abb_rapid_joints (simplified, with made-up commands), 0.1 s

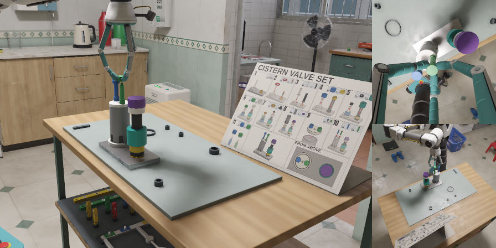R joints 66 105 -54 119 -79 97 3, 302 -454 1040, 0 0 -100, -97 -24 0, 15, tips 0 -17 199, 9 5 199, -13 7 199. Torso joints 350. Base. Camera -410 -1216 1240, 76 57 -31, 61 -80 3
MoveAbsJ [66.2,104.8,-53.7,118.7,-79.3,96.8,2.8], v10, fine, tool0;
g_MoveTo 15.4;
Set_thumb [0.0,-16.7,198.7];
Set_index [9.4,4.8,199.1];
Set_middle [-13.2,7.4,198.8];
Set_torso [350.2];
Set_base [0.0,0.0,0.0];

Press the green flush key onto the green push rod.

MoveAbsJ [65.9,105.3,-54.6,119.0,-79.7,95.6,2.6], v40, fine, tool0;
g_MoveTo 0.6;
Set_thumb [0.0,-5.8,195.6];
Set_index [-3.8,-5.6,193.1];
Set_middle [0.6,-0.5,193.8];
Set_base [0.0,0.1,0.0];
